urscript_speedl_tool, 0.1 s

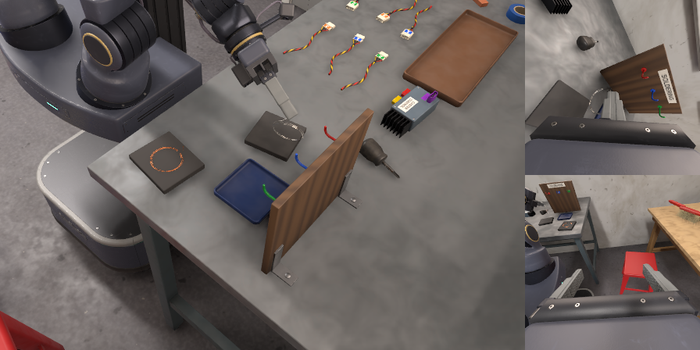R -685 510 629, 65 48 -59, -67 -1 -75, 110. L 86 557 558, 58 50 -64, -11 -73 -67, 0. Camera 1464, 6 80 60, 100 -7 0

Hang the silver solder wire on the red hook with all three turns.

speedl(in_tool([0.000, 0.000, 0.000, 0.00, 0.00, 0.00]), a=5) # right
rq_move(0) # right
speedl(in_tool([0.018, 0.045, -0.003, 0.11, 0.23, -0.61]), a=5) # left
rq_move(255) # left
